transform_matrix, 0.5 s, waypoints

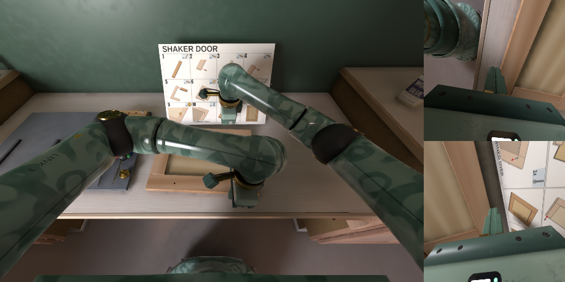R 617 -55 823, 20 1 -98, 98 0 20, 0. L 333 -60 816, 0 14 -99, 100 0 0, 0. Base. Head 0 53. Camera 182 -1 1270, 60 0 -80, 0 -100 0
right matrix: -0.002 0.979 0.202 0.617 1.000 0.001 0.008 -0.055 0.008 0.202 -0.979 0.823; gripper: 0.000
left matrix: 0.004 1.000 0.002 0.333 0.990 -0.005 0.139 -0.060 0.139 0.001 -0.990 0.816; gripper: 0.000
base: 0.000 0.000 0.000
head: 0.000 0.922

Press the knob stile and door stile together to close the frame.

right matrix: -0.002 0.979 0.202 0.616 1.000 0.001 0.008 -0.054 0.007 0.202 -0.979 0.823
left matrix: 0.004 1.000 0.002 0.333 0.990 -0.005 0.138 -0.059 0.138 0.002 -0.990 0.817; gripper: 0.005
base: 0.000 -0.074 0.001
